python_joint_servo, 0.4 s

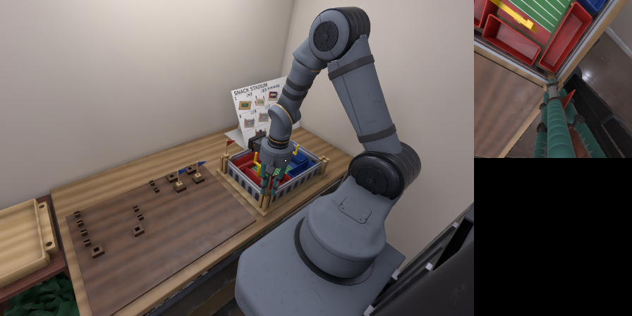R joints 82 -83 34 132 -1 16 7, 359 -148 114, -1 1 -100, -23 -97 -1, 25. Torso joints 913. Base. Camera -5 326 719, 59 -51 -63, -61 -79 6
arm.servo_j([1.430, -1.443, 0.598, 2.307, -0.014, 0.284, 0.122])
arm.gripper.move(0.025)
torso.move(0.913)
base.move(0.000, 0.000, 0.000)

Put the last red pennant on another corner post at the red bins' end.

arm.servo_j([1.427, -1.441, 0.602, 2.305, -0.016, 0.285, 0.124])
arm.gripper.move(0.040)
